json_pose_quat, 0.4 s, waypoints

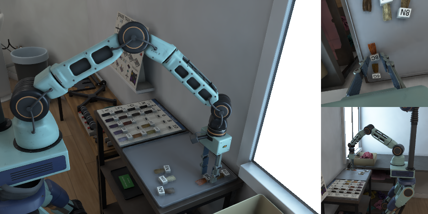R 562 -252 37, -1 0 -100, -5 100 0, 42. Base. Camera -31 -864 760, 45 75 -48, 87 -49 5
{"arm": {"position": [0.562, -0.252, 0.037], "rotation": [0.005, 0.027, -1.000, -0.001], "gripper": 0.042}, "base": [0.000, 0.000, 0.000]}

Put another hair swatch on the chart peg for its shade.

{"arm": {"position": [0.562, -0.252, 0.030], "rotation": [0.002, 0.027, -1.000, -0.001], "gripper": 0.000}}
